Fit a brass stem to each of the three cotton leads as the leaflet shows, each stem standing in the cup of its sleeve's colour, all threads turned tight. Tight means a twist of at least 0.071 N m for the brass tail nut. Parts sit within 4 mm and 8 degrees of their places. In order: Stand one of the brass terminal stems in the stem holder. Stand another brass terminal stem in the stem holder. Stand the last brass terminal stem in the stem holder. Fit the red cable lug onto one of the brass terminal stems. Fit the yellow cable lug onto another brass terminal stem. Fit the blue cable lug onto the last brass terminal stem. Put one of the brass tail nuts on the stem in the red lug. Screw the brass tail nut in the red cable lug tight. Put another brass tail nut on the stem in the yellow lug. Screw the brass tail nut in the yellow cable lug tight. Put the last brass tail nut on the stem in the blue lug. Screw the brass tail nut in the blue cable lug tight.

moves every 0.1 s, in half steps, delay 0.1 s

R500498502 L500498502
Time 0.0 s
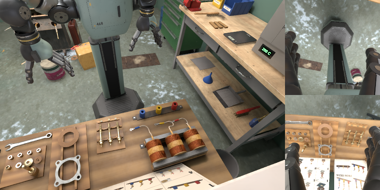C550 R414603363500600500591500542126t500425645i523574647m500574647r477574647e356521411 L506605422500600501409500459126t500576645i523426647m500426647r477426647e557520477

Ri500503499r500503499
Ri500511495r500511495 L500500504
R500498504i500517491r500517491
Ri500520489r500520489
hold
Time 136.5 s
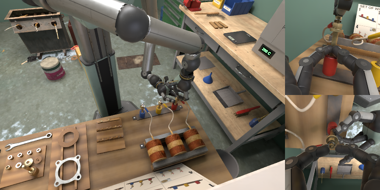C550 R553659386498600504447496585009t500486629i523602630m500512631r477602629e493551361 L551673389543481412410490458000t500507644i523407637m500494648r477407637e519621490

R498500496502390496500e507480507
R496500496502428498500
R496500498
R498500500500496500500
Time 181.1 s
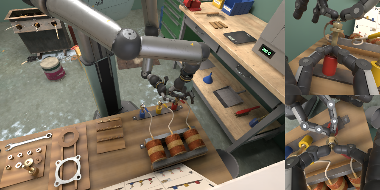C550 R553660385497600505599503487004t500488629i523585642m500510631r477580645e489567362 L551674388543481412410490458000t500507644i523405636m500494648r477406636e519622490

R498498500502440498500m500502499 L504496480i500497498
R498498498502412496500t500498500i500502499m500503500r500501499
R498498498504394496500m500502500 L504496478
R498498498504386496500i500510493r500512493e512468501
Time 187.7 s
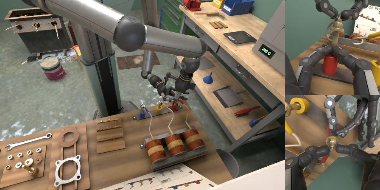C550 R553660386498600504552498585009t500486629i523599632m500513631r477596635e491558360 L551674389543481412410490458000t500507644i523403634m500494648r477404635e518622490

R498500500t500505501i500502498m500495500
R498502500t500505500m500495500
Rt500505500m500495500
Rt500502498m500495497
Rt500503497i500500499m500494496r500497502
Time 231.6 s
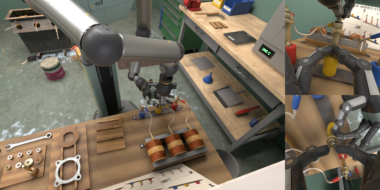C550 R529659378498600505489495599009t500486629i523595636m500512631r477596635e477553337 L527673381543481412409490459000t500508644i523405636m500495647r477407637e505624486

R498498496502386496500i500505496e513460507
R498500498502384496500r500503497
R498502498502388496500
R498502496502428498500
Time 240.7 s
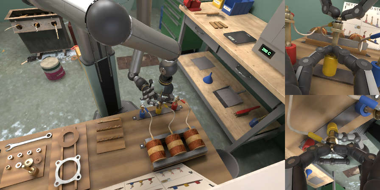C550 R529659378499600504403498526004t500488630i523599632m500509632r477598633e482541341 L527673381543481412410490459000t500508644i523405636m500495647r477407637e505624486

R498502500498588502500t500515488i500495504m500476481r500495504
R498502500498606502500t500516489i500494504r500493505
R498502500498614504500i500496503r500493505e485538491
R498502500498616504500r500495504
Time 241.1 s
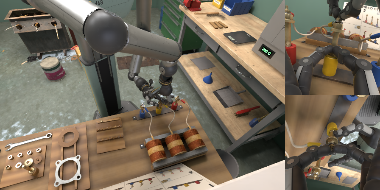C550 R529659378499600504436496576004t500488629i523592638m500509631r477595636e479547339 L527673381543481412410490459000t500508644i523405636m500495647r477407637e505624486

R500502500498618504500i500499500r500494504
R500502498498618504500e488534497
R498502498498618504500
R498502498498608502500
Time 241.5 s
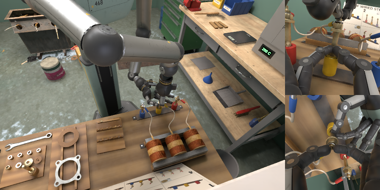C550 R529659378498600504518496598004t500488630i523587642m500509631r477588641e476555338 L527673381543481412410490459000t500508644i523405636m500495647r477407637e505624486

R498502498498568502500
Rt500516488r500498501
hold
hold
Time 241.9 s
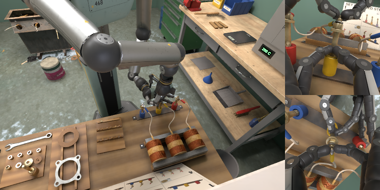C550 R529659378498600504565498576004t500488630i523584643m500509631r477586642e475560338 L527673381543481412409490459000t500508644i523405636m500495647r477407637e505624486

Rt500509495i500503498m500486492
R498500498t500500501i500501500m500499500r500501499
R498498498t500499500m500501500
R498498498502494498500
R498498498502470498500t500498500m500502500
R498498496502442498500m500502500r500502499
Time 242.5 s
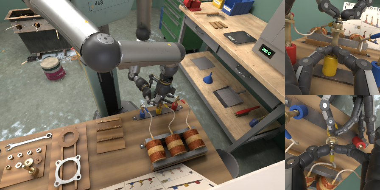C550 R529659379498600504564498577005t500487630i523584643m500509631r477585642e474559337 L527673381543481412409490459000t500508644i523405636m500495647r477407637e505624486

R498498498502414498500t500498500i500510494m500503500r500509495e510470501
R496498498502394496500t500499499i500513491m500502499r500512492
R498498498502384496500t500500499i500511492r500512491
R496500498502384496500i500509493r500508493e517458507
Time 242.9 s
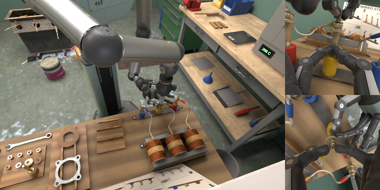C550 R529659378498600504508496600009t500485630i523590639m500512631r477592638e476554337 L527673381543481412409490459000t500508644i523405636m500495647r477407637e505624486

R498500496502384496500i500507494r500506495
R498498496504384496500i500506495r500504496
R496500496504382496500i500504496
R496502496502392496500
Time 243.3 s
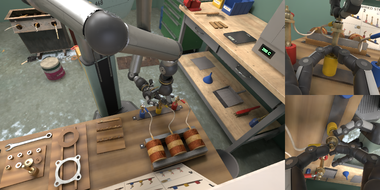C550 R529659378498600504428496570009t500486629i523600631m500512631r477601630e480546339 L527673381543481412410490459000t500508644i523405636m500495647r477407637e505624486

R498500498500434498500r500501499
R498500498500478500500i500501499
hold
R498500498
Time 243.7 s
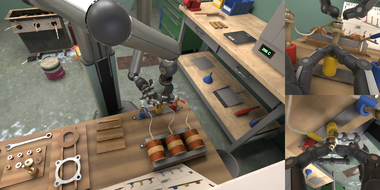C550 R529659378498600504403497525009t500486629i523602629m500512631r477602629e482541341 L527673381543481412409490459000t500508644i523405636m500495647r477407637e505624486

Rt500502500m500498500
Rt500505500m500495500
R498502498
R498502498502500500500t500505500m500495500
R496500498502506500500t500502498m500496497
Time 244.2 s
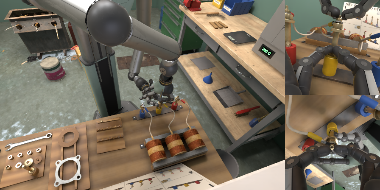C550 R529659378498600504403497525004t500488630i523602629m500510631r477602629e482542341 L527673381543481412409490459000t500508644i523405636m500495647r477407637e505624486

R496500498500530500500t500508494i500497503m500487491r500498502
R496502500498558502500t500513490i500495504m500479484r500496504e498516498
R498500500498586502500t500515488i500494505m500477482r500494505
R498500500498608504500t500516489i500494505r500494505
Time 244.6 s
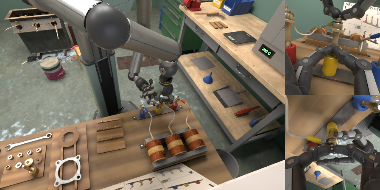C550 R529659378498600504411496545004t500488630i523600631m500509631r477601630e481543340 L527673381542481412409490459000t500508644i523405636m500495647r477407637e505624486

R498500500498614504500i500494505m500476483r500494505
R498500500498616504500i500493505r500493505
R500500500498614504500i500493504m500476482r500493505e490534497
R500502498498616502500t500516488i500493504r500493504
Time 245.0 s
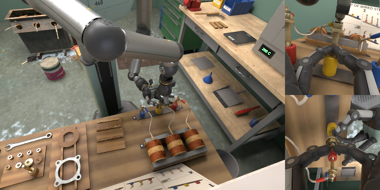C550 R529659378498600504475495597004t500488630i523593636m500509631r477594636e478552338 L527673381543481412410490459000t500508644i523405636m500495647r477407637e505624486

R498502498498618502500i500493504r500493504
R498502498498610504500i500493504r500493504
R498502498500566502500i500493504r500493504
R498502498500524500500i500493503r500493504
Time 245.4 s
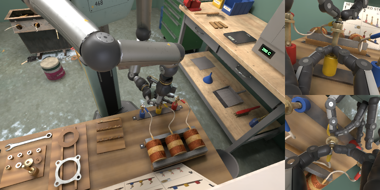C550 R529659378498600505557497582004t500488630i523585641m500509631r477586641e475559337 L527673381543481412410490459000t500508644i523405636m500495647r477407637e505624486

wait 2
R498500498t500512491i500499501m500481487
Rt500504497i500501500m500493496r500501500
R498498498t500499500m500500501r500502499
R498496498500494500500i500501499m500501500e502492500
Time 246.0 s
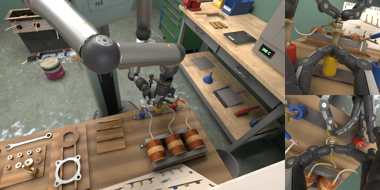C550 R529659378498600505565498576004t500488630i523579645m500509631r477579645e474560337 L527673381543481412409490459000t500508644i523405636m500495647r477407637e505624486

R498496498500470500500t500499500e504482500
R498498498502442498500t500498500m500502500
R498498498502412496500t500497500i500507497m500503500r500506497
R496498498502392496500t500498500i500509495r500510494
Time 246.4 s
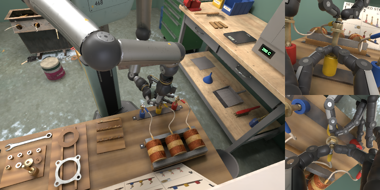C550 R529659378498600505547497588005t500487630i523579644m500510631r477581644e475558337 L527673381543481412409490459000t500508644i523405636m500495647r477407637e505624486

R498498498504388496500i500512493r500513492e516462505
R498500498504384496500t500500499i500513492m500501499r500512492
R498500496502382496500i500510493r500512491
R496500496502382496500i500508494r500509493
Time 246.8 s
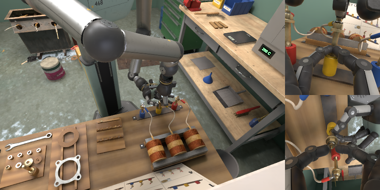C550 R529659378498600505466495594010t500485630i523591637m500512631r477593637e478550338 L527673381543481412410490459000t500508644i523405636m500495647r477407637e505624486

R498500498504384496500i500507494e517460513
R498500498504392496500i500505496r500503497
R498500496502432496500i500503498
R498500496500478498500i500502499
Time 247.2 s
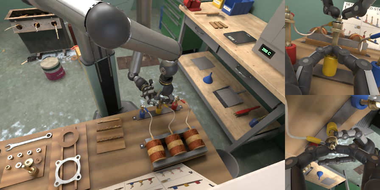C550 R529659378498600505406496534010t500485629i523600631m500513630r477602630e481542341 L527673381543481412409490459000t500508644i523405636m500495647r477407637e505624486

Rr500501499
hold
Rt500502500m500499500
R496500500t500505500m500495500
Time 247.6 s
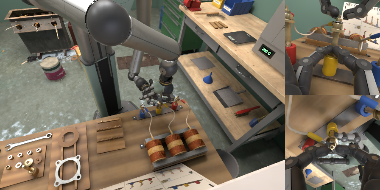C550 R529659378498600504403497525010t500485629i523603629m500513630r477602629e482541341 L527673381543481412410490459000t500508644i523405636m500495647r477407637e505624486

R496502500
R498502498500500502500t500504500m500495500
R496502498500504502500t500500499m500499500
R496502498500530502500t500505496i500499501m500491494r500497502
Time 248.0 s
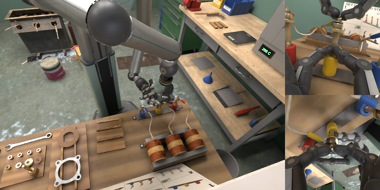C550 R529659378498600504403497525004t500488630i523602629m500510631r477603629e482541341 L527673381543481412409490459000t500508644i523405636m500495647r477407637e505624486

R496502498500560502500t500511492i500496503m500483487r500495505
R498500498498586502500t500516489i500493506m500477482r500494505
R498500500498604502500i500493505r500494505
R498500500498614504500i500494505m500477483r500493506e485534491
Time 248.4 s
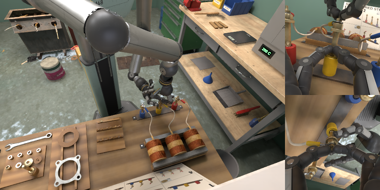C550 R529660378498600505427495569004t500488629i523598633m500509630r477598633e480546339 L527673381543481412409490459000t500508644i523405636m500495647r477407637e505624486

R498500500498612504500i500494505r500494504
R498500500498586502500i500493504r500497502
R498500500498554502500i500494504
R498500498498540502500i500495503r500496503
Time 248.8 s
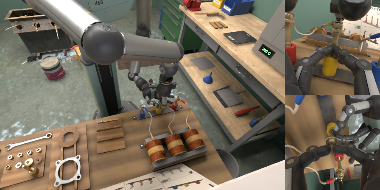C550 R529659378498600505491495599004t500488629i523590639m500509631r477590639e477553338 L527673381542481412409490459000t500508644i523405636m500495647r477407637e505623486

R498500498500538502500i500493504
R498500498500538500500i500495503r500497502
R498500498498542500500i500496502r500501499
R498502498498570502500i500497501e496516500
